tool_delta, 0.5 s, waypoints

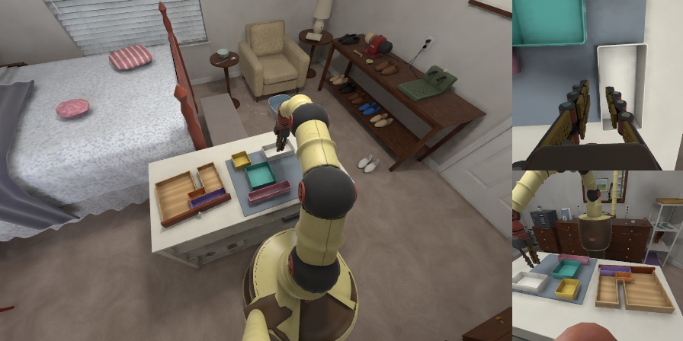R 143 879 749, -3 100 0, -34 -1 94, 26. Camera 1029, 0 84 55, 100 0 0

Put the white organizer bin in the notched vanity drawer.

R457510523500499500500
